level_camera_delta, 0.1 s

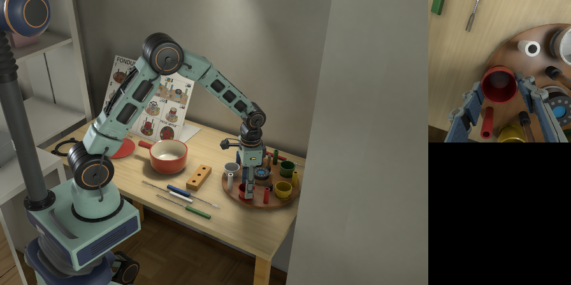R 123 935 1128, -1 100 0, -14 0 99, 54. Base. Camera 997, 1 56 83, 100 -1 0

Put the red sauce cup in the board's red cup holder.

R500501500500500500512 B500500500
